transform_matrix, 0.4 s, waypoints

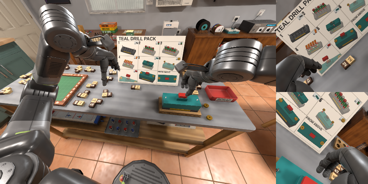R 478 -80 108, 1 -1 -100, 98 18 0, 35, tips 15 22 124, 24 72 125, 6 72 125, -10 40 66, -21 39 60. L 420 256 167, -1 0 -100, -100 0 1, 96, tips 15 12 123, 21 -106 124, 4 -106 125, -13 -107 122, -28 -104 102. Base. Head 18 40. Camera 136 28 414, 64 24 -73, 31 -95 -4
right matrix: -0.180 0.984 0.007 0.478 0.984 0.180 -0.010 -0.080 -0.011 0.005 -1.000 0.108; gripper: 0.035; thumb: 0.015 0.022 0.124; index: 0.024 0.072 0.125; middle: 0.006 0.072 0.125; ring: -0.010 0.040 0.066; little: -0.021 0.039 0.060
left matrix: 0.002 -1.000 -0.005 0.420 -1.000 -0.002 -0.001 0.256 0.001 0.005 -1.000 0.167; gripper: 0.096; thumb: 0.015 0.012 0.123; index: 0.021 -0.106 0.124; middle: 0.004 -0.106 0.125; ring: -0.013 -0.107 0.122; little: -0.028 -0.104 0.102
base: 0.000 0.000 0.000
head: 0.314 0.700

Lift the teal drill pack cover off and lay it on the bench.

right matrix: -0.179 0.984 0.011 0.476 0.984 0.179 -0.007 -0.077 -0.009 0.009 -1.000 0.106
